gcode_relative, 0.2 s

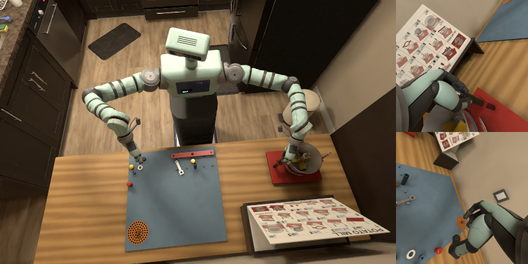R 508 -293 287, 3 -14 -99, 91 42 -3, 28, tips 13 12 90, 13 67 92, 5 36 62. L 557 421 178, 0 0 -100, -96 29 0, 10, tips 14 -26 104, 18 -48 105, 3 -49 105. Base. Camera 847 -36 1207, -43 3 -90, 10 99 -1

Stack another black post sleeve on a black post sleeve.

T1 G91 G1 X0.0 Y0.0 Z0.0 A0.0 B0.0 C0.0 S27.8
T2 G91 G1 X0.0 Y0.0 Z0.0 A0.0 B0.0 C0.0 S0.0
T2 M100 (thumb) -1.2 6.5 1.8
T2 M100 (index) 0.0 -4.2 1.7
T2 M100 (middle) -0.2 -1.0 0.9
